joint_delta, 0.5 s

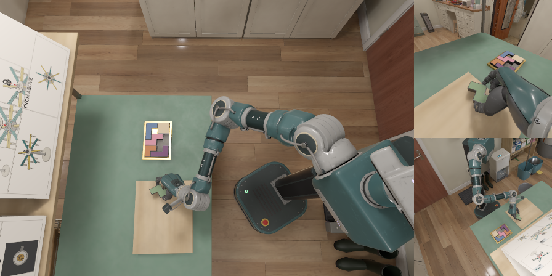R joints 24 46 -52 100 1 -93 150, 525 -310 53, 52 -4 -85, -7 -100 0, 30, tips 15 16 124, 15 77 126, 6 44 67, -10 40 59, -21 40 53. Torso joints 856. Base. Camera 400 -165 1172, -13 -21 -97, -86 50 0

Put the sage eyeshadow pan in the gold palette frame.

R502506502511506495495485t500510499i500491499m500500497r500501498l500501498 B500500500
